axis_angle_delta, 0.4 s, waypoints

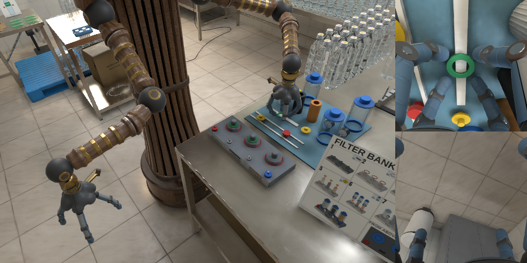R 625 -553 -7, 0 0 -100, 99 -17 0, 195, tips 0 -110 179, 109 0 179, 0 109 179, -109 0 179. L 546 439 32, 0 0 -100, -82 57 0, 54, tips 0 37 179, 37 0 178, 0 -37 179, -37 0 179. Base. Camera 1322 -325 924, -68 26 -69, 43 90 -8

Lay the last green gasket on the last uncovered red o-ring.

right position: 0.0 0.0 0.0; middle: 0.0 0.0 0.0
left position: 0.0 0.0 -0.3; rotation: 0.49 -0.86 0.11 0.1; gripper: 4.5; thumb: 0.0 -0.5 0.0; index: -0.4 0.0 0.0; middle: 0.0 0.5 0.0; ring: 0.4 0.0 0.0
base: 0.0 0.0 0.0
